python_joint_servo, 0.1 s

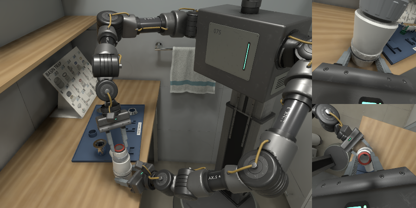R joints 96 18 -111 87 -51 10 -98, 585 -67 168, 6 34 -94, 98 -18 0, 38. L joints 55 17 -104 70 9 6 -118, 581 -65 18, 36 -86 -36, -92 -39 1, 65. Torso joints 812. Base. Camera 815 502 729, -48 -69 -54, -81 58 -2
right.servo_j([1.680, 0.314, -1.937, 1.516, -0.896, 0.178, -1.708])
right.gripper.move(0.038)
left.servo_j([0.959, 0.289, -1.818, 1.224, 0.156, 0.109, -2.051])
left.gripper.move(0.065)
torso.move(0.812)
base.move(0.000, 0.000, 0.000)

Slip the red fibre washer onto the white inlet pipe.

right.servo_j([1.679, 0.314, -1.936, 1.518, -0.896, 0.176, -1.707])
right.gripper.move(0.070)
left.servo_j([0.959, 0.289, -1.818, 1.223, 0.156, 0.109, -2.051])
left.gripper.move(0.092)
